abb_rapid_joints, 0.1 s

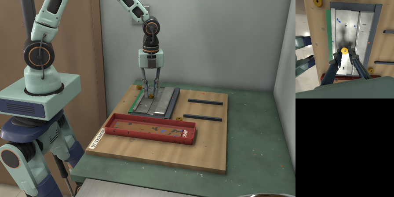R joints -34 22 -10 118 7 40 90, 408 185 77, 0 1 -100, 94 34 1, 23. Torso joints 414. Base. Camera 715 -981 644, -24 86 -44, 96 26 0
MoveAbsJ [-34.5,22.1,-10.1,117.6,6.6,40.4,90.1], vmax, fine, tool0;
g_MoveTo 23.1;
Set_torso [414.1];
Set_base [0.0,0.0,0.0];

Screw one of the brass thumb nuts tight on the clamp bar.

MoveAbsJ [-40.2,22.9,-16.7,117.6,10.6,40.8,115.6], vmax, fine, tool0;
g_MoveTo 14.8;
Set_base [-0.2,-0.1,0.0];
